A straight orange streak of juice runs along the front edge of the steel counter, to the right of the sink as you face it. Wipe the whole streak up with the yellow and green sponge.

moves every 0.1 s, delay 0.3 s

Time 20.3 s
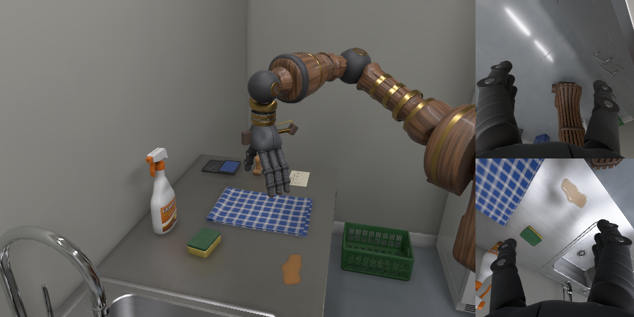C524 R517611466500600501548501412126t500425645i523574647m500574647r477574647e583552520 L547662270500600500452500588126t500576645i523426647m500426647r477426647e618633309

hold
R501498500 L500498500
R501494500e500494500 L500493500e500494500
R500488500e500488500 L500487500e500488500
R500482500e500482500 L500482500e500483500
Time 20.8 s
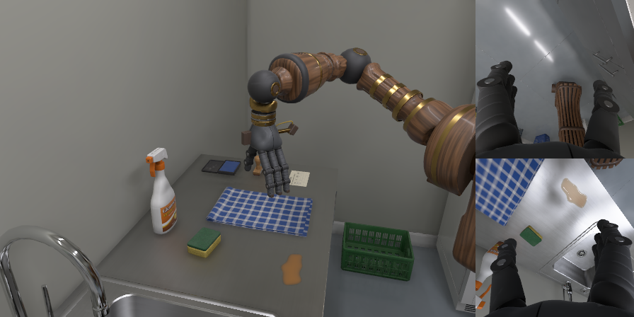C524 R517611466500600501548501412126t500425645i523574647m500574647r477574647e583552519 L547661270500600500452500588126t500576645i523426647m500426647r477426647e618632309

R501478500e501478499 L501478500e500480500
R501475500e501476499 L501475500e499478500
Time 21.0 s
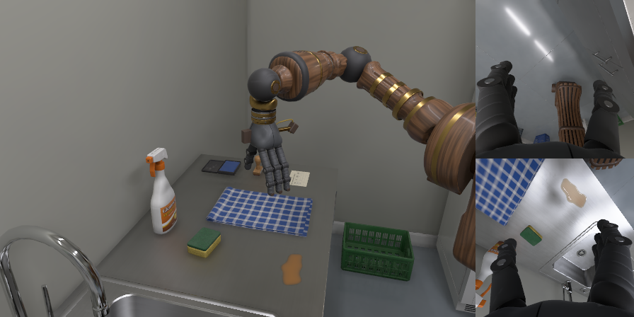C524 R517608465500600501548501412126t500425645i523574647m500574647r477574647e583549519 L547659270500600500452500588126t500576645i523426647m500426647r477426647e618630309

R500476500e501477499 L501476500e500478500
R500478500e500479500 L500479500e500479500
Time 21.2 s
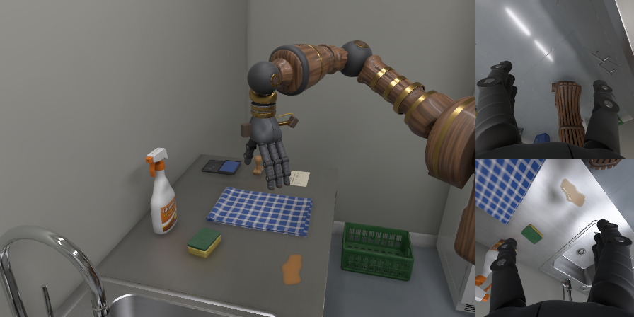C524 R517603465500600501548500412126t500425645i523574647m500574647r477574647e584544519 L547654270500600500452500588126t500576645i523426647m500426647r477426647e618625308

R500480500e500480500 L500480500e500480500
R500480500e500480500 L500479501e500480500
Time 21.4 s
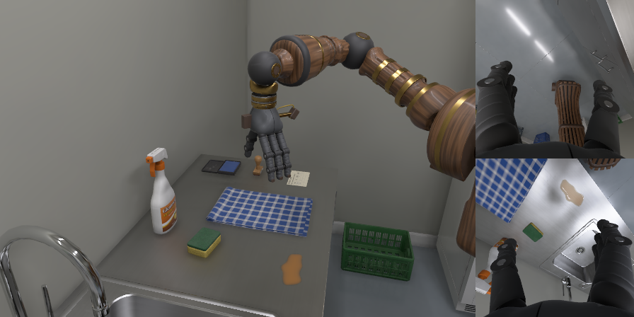C524 R517598465500600501548501412126t500425645i523574647m500574647r477574647e584539519 L547648270500600500452500588126t500576645i523426647m500426647r477426647e618620308

R500479500e500479500 L500478501e500480500
R501480500e500481500 L501480500e500480500
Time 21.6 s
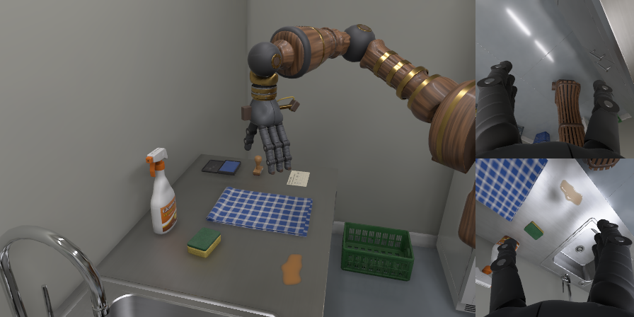C524 R517593465500600501548501412126t500425645i523574647m500574647r477574647e584534519 L547644270500600500452500588126t500576645i523426647m500426647r477426647e618616308

R501480500e500481501 L501481500e500480500
R500479500e500480500 L500480500e500480500
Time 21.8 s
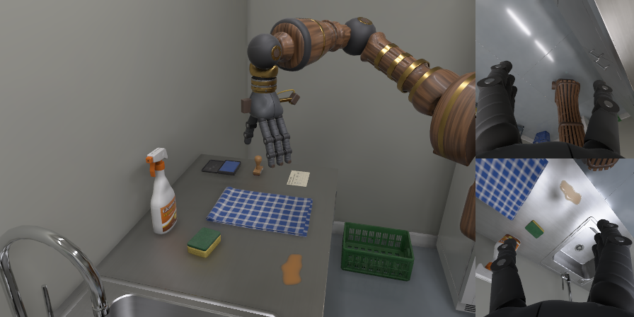C524 R517589465500600501548501412126t500425645i523574647m500574647r477574647e584529519 L547639270500600500452500588126t500576645i523426647m500426647r477426647e618611308

R500481500e500481500 L500481500e500481500
R500482500e500482501 L500481500e500481500
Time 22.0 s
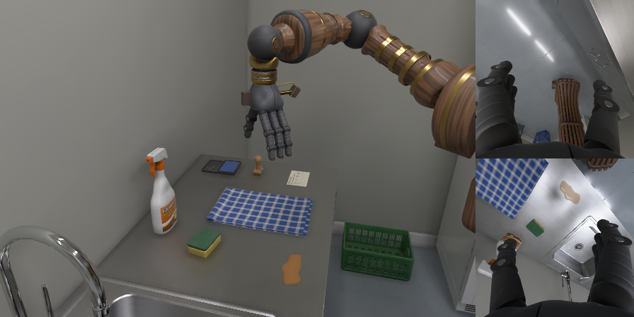C524 R517584465500600501548500412126t500425645i523574647m500574647r477574647e584525519 L547635270500600500452500588126t500576645i523426647m500426647r477426647e618607308

R500480500e500481500 L501480500e500480500
R501479500e500480500 L501479500e500480500
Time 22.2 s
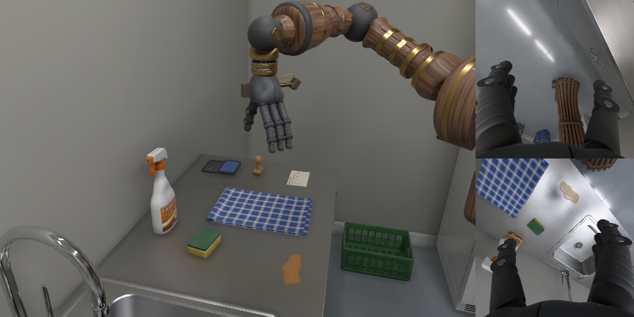C524 R517580465500600501548501412126t500425645i523574647m500574647r477574647e584521519 L547631270500600500452500588126t500576645i523426647m500426647r477426647e618603308

R501479500e500480500 L501480500e500480500
R501480500e500481501 L500480500e500480500
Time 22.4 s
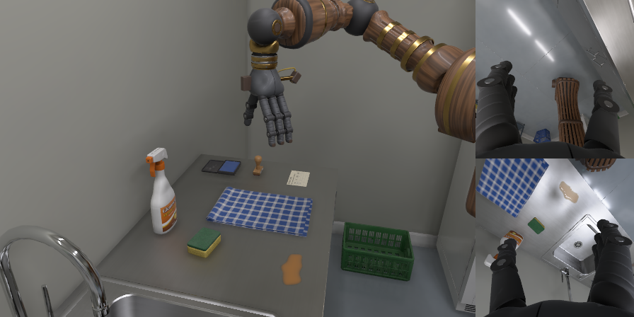C524 R517576465500600501548500412126t500425645i523574647m500574647r477574647e584516519 L547626270500600500452500588126t500576645i523426647m500426647r477426647e618598308

R500482500e499482501 L500482500e500481500
R500486500e498486502 L500485500e501482501
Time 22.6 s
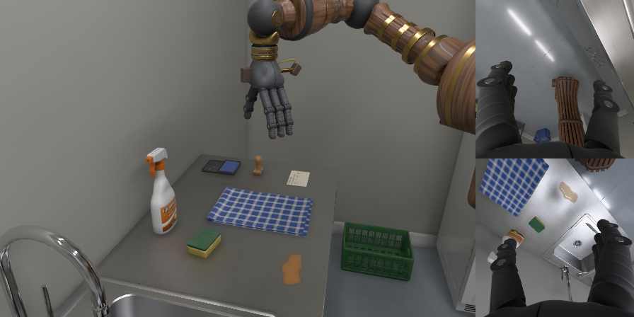C524 R517571465500600501548500412126t500425645i523574647m500574647r477574647e584512519 L547622270500600500452500588126t500576645i523426647m500426647r477426647e618594308

R500491501e499492502 L500491500e501488501
hold
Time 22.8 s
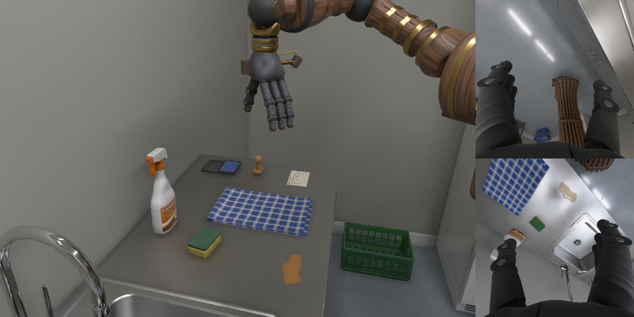C524 R517567465500600501548500412126t500425645i523574647m500574647r477574647e584508519 L547618270500600500452500588126t500576645i523426647m500426647r477426647e618590308

hold
hold
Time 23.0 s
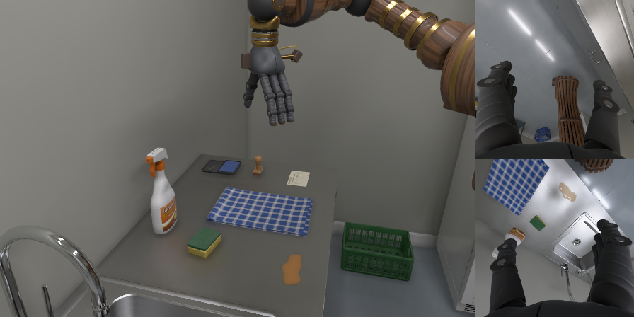C524 R517565466500600501548501412126t500425645i523574647m500574647r477574647e583506520 L547616270500600500452500588126t500576645i523426647m500426647r477426647e618586309

hold
hold
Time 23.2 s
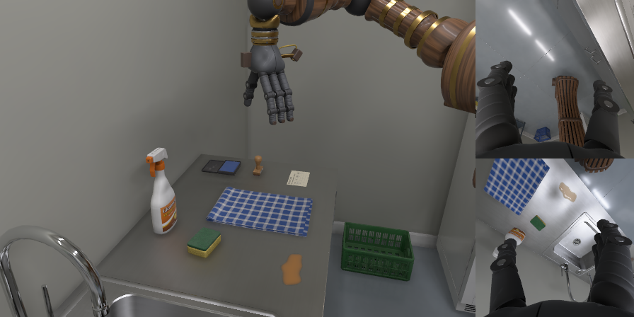C524 R517565466500600501548500412126t500425645i523574647m500574647r477574647e583506520 L547616270500600500452500588126t500576645i523426647m500426647r477426647e618587309

R489517507497495500500t500505500i500495500m500495500r500495500
R477536513495490501500
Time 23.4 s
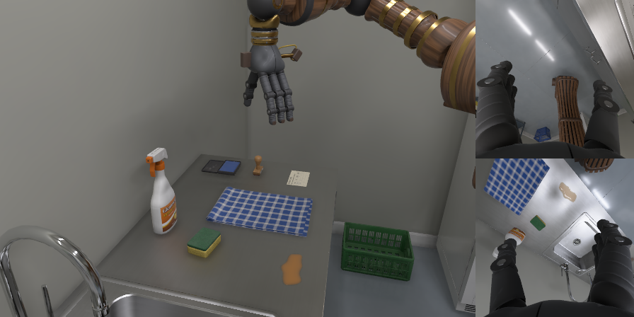C524 R517565466500600501548501412126t500425645i523574647m500574647r477574647e583506520 L547616270500600500452500588126t500576645i523426647m500426647r477426647e618587309

R472545517494489501500
R473546518494489502500t500503500i500496500m500496500r500496500
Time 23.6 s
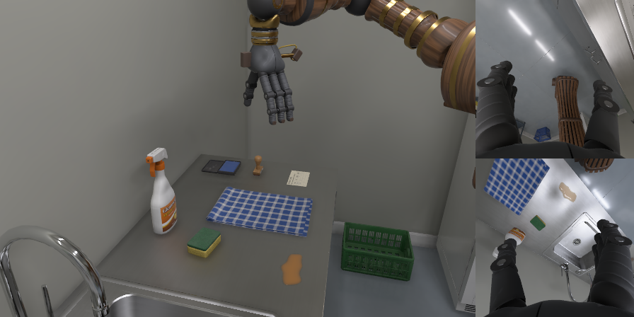C524 R515568466500600499550499414126t500425645i523573647m500573647r477573647e582509520 L548616269500600500452500588126t500576645i523426647m500426647r477426647e618587309

R476545518493490503500i500499500m500499500r500499500
R479544517493490504500t500510502i500495501m500495501r500495501
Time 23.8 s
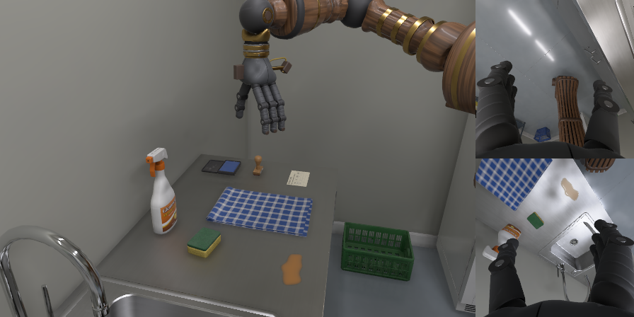C524 R509578470500600494558495418121t500429645i523569647m500569647r477569647e580518522 L547616270500600500452500588126t500576645i523426647m500426647r477426647e618587309

R481543517494490505500t500501500i500499500m500499500r500499500
R482543517495490505500t500509502i500495501m500495501r500495501
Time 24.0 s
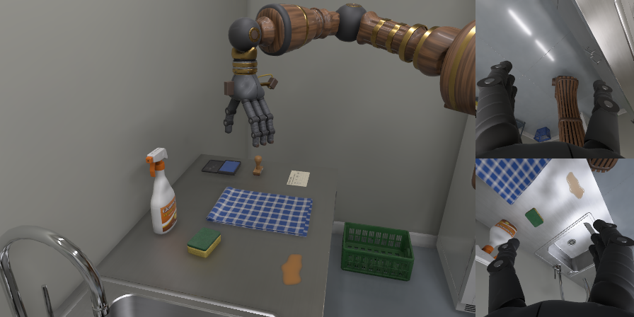C524 R503588474499599489564492424118t500431645i523567647m500567647r477567647e579529523 L547616270500600500452500588126t500576645i523426647m500426647r477426647e618587309

R483545518495491506500t500499500i500501500m500501500r500501500
R483547518494491506500t500506501i500497500m500497500r500497500
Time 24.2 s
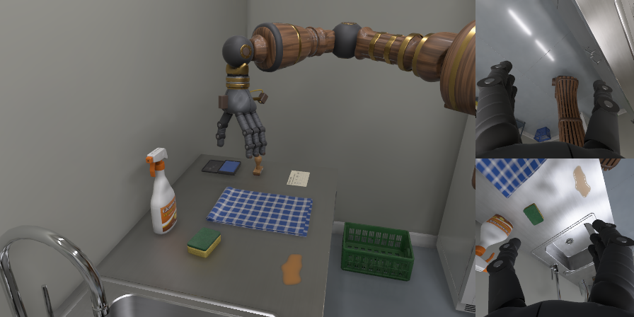C524 R499598478497599483570490429113t500435646i523565647m500565647r477565647e578539524 L547616270500600500452500588126t500576645i523426647m500426647r477426647e618587309

R484547519494491507500t500496498i500502499m500502499r500502499
R486548517494491507500
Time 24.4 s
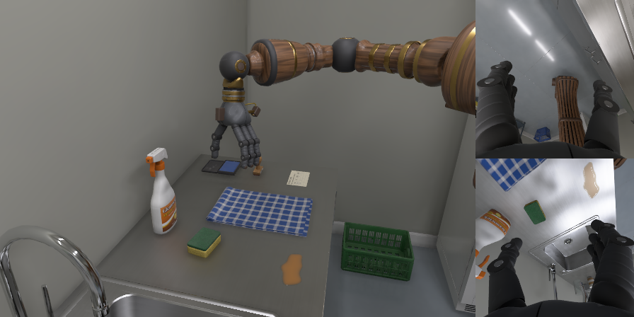C524 R495608481495598478575490435110t500436647i523564648m500564648r477564648e579548524 L547616270500600500452500588126t500576645i523426647m500426647r477426647e618587309

R488548518495491508500
R489549517495491508500
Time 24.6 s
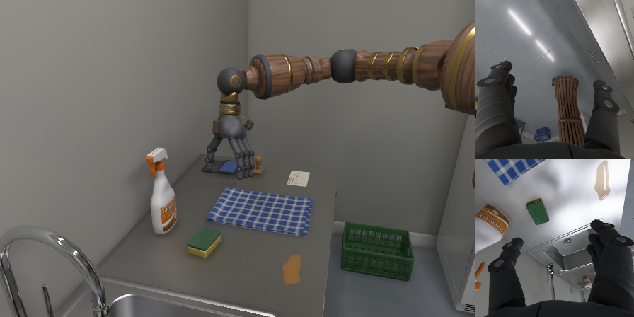C524 R491619485492596473580490441108t500437647i523563647m500563647r477563647e579557523 L547616270500600500452500588126t500576645i523426647m500426647r477426647e618587309

R489549516496492509500
R490547514497493509500
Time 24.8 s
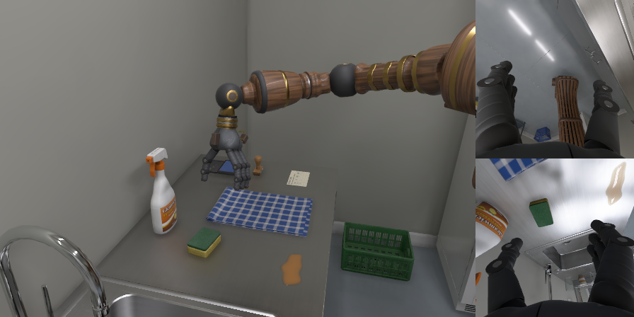C524 R489629489489594468585492448114t500434645i523565647m500565647r477565647e580567520 L547616270500600500452500588126t500576645i523426647m500426647r477426647e618587309

R494530509499495506500
R498510503
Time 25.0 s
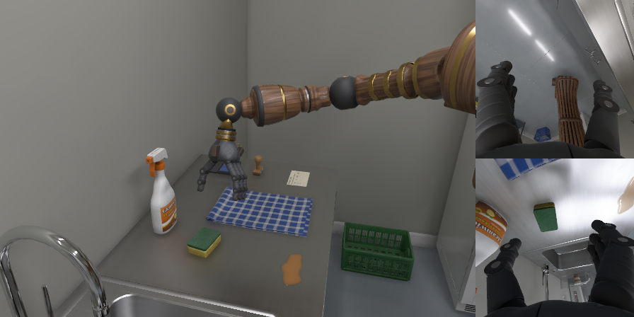C524 R486640493485592464588496453115t500433645i523565647m500565647r477565647e580575516 L547616270500600500452500588126t500576645i523426647m500426647r477426647e618587309

L501499500
hold
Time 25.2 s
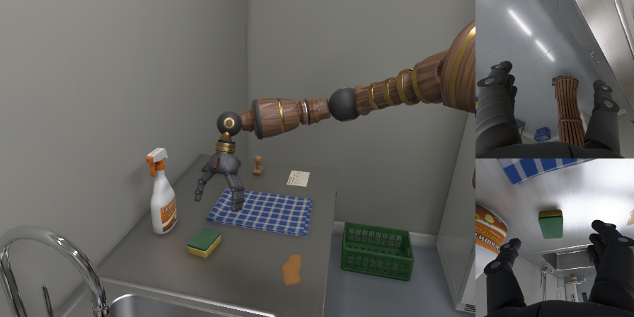C524 R485648495483591462590499457115t500433645i523565647m500565647r477565647e579580513 L547616270500600500452500588126t500576645i523426647m500426647r477426647e618587309

hold
hold
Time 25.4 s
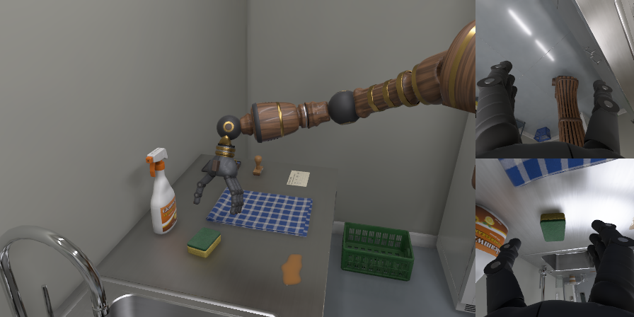C524 R484648495482591462591500458115t500433645i523565647m500565647r477565647e579580513 L547616270500600500452500588126t500576645i523426647m500426647r477426647e618587309

R493513487499501500500t500509500i500493500m500493500r500493500
R486526473499502500500t500513500i500488500m500488500r500488500
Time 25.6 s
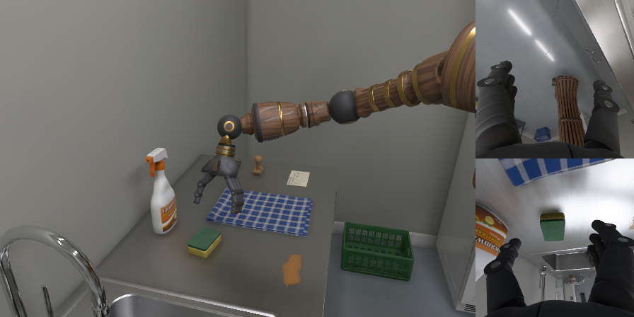C524 R485648495482591462590500457115t500433645i523565647m500565647r477565647e579580513 L547616270500600500452500588126t500576645i523426647m500426647r477426647e618587309

R484533467500503500500t500512500
R485533470t500508500i500489500m500489500r500489500
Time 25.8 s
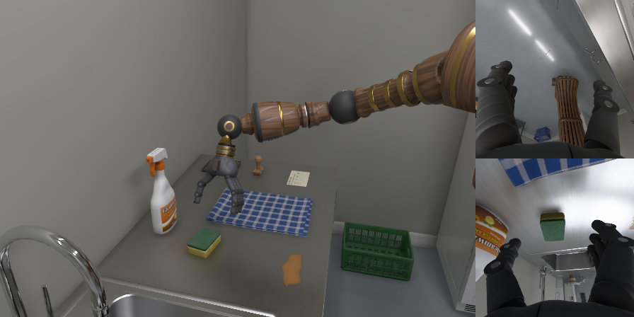C524 R483650493482591462590500457113t500434645i523564647m500564647r477564647e578582510 L547615270500600500452500588126t500576645i523426647m500426647r477426647e618587309

R490529478t500505500i500495500m500495500r500495500
R494522486500501500500t500504500i500495500m500495500r500495500
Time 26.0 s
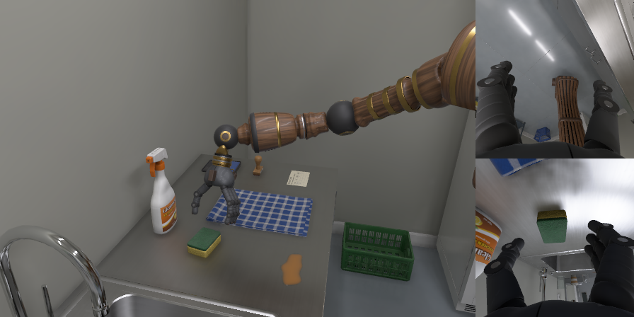C524 R480658486481590462589500455096t500442645i523556647m500556647r477556647e575589502 L547615270500600500452500588126t500576645i523426647m500426647r477426647e618587309

R497512494t500502500i500499500m500499500r500499500
Rt500503501i500494500m500494500r500494500
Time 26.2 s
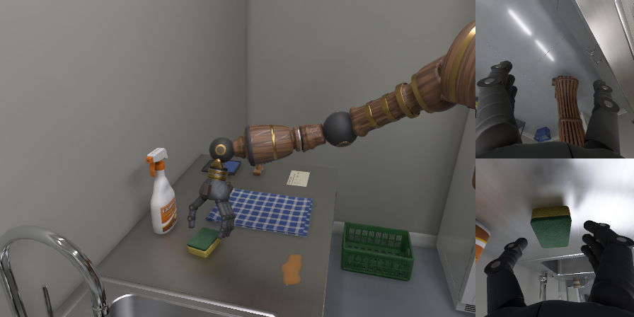C524 R477664481481591462589500455088t500445645i523551647m500551647r477551647e572592495 L547616269500600500452500588126t500576645i523426647m500426647r477426647e618587309

Rt500500499i500498500m500498500r500498500
Rt500505500i500497500m500497500r500497500
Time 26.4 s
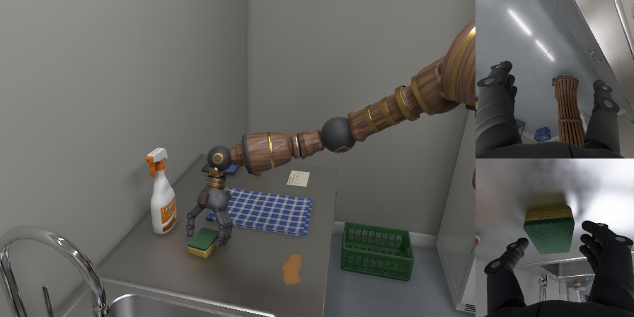C524 R476668479481590462589499454085t500447645i523550647m500550647r477550647e570593492 L547616270500600500452500588126t500576645i523426647m500426647r477426647e618587309

Rt500516499i500493500m500493500r500493500
Rt500503500i500499500m500499500r500499500
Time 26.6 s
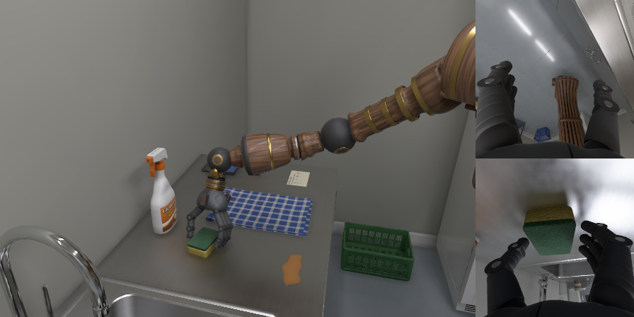C524 R476668479481590462589499454082t500447646i523547647m500547647r477547647e570593492 L547616270500600500452500588126t500576645i523426647m500426647r477426647e618587309

Rt500505500i500493500m500493500r500493500
Rt500506500
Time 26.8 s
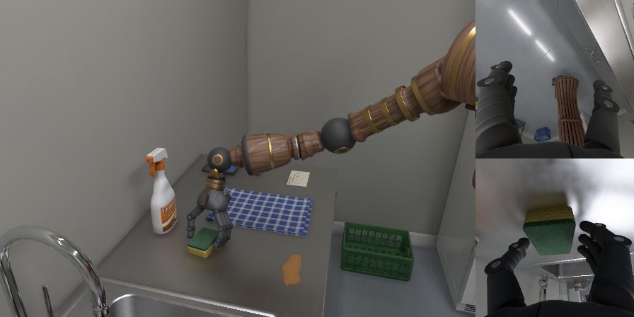C524 R476668479481590462589500454077t500451645i523546647m500546647r477546647e570593492 L547616270500600500452500588126t500576645i523426647m500426647r477426647e618587309

Rt500508500
Rt500504500i500495500m500495500r500495500
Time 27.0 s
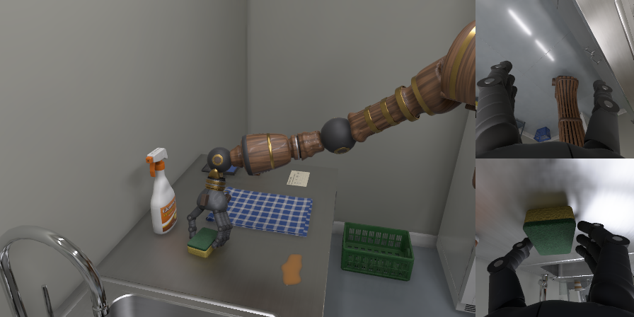C524 R476668479481590462589500454072t500455645i523544647m500544647r477544647e570593492 L547616270500600500452500588126t500576645i523426647m500426647r477426647e618587309

Rt500504500i500495500m500495500r500495500
Rt500505499i500497500m500497500r500497500
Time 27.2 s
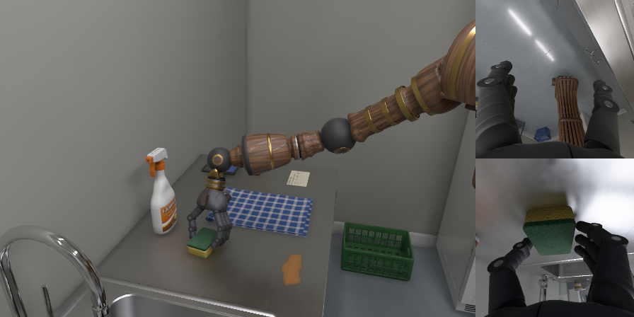C524 R476668479481590462589500454064t500458645i523540647m500540647r477540647e570593492 L547616270500600500452500588126t500576645i523426647m500426647r477426647e618587309

Rt500517497i500492499m500492499r500492499
Rt500526494i500487498m500487498r500487498
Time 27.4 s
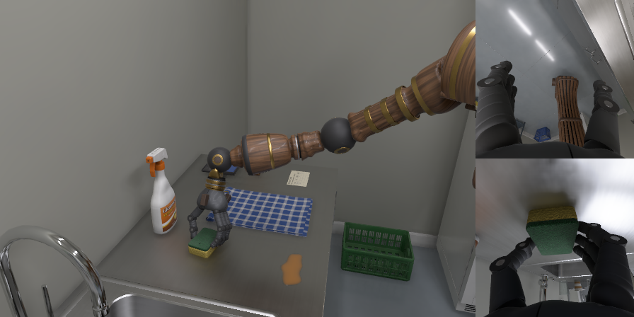C524 R476668479481590462589500454060t500460645i523538647m500538647r477538647e570593492 L547616270500600500452500588126t500576645i523426647m500426647r477426647e618587309

R500491500t500522495
R500475500t500514497
